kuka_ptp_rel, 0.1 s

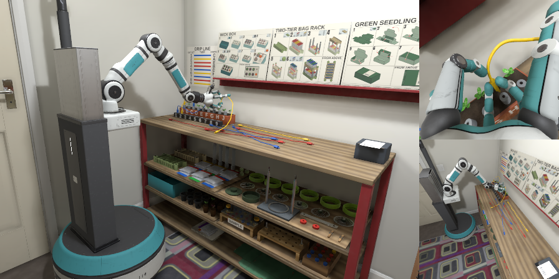R joints 5 38 106 -158 46 -20, 809 -123 933, 92 -35 -17, -21 -7 -97, 22, tips 0 -19 132, 113 -36 129, 12 15 133, -12 15 133, -112 -36 130. Torso joints 563. Base. Camera -622 -1312 1173, 71 65 -27, 68 -74 2

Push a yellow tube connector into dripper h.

PTP_REL {A1 0.11, A2 0.53, A3 0.15, A4 -0.38, A5 0.61, A6 0.42}
GRIP(7.0)
